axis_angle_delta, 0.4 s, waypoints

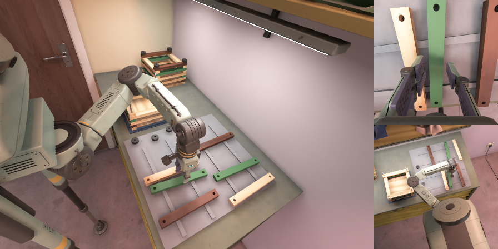R 569 -167 73, 0 0 -100, -13 -99 0, 38. Base. Camera 357 -448 674, 41 59 -69, 87 -49 10

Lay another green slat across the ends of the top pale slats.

position: 0.0 -0.1 -4.1; rotation: 0.01 0.01 1.00 0.5
base: 0.0 0.0 0.0
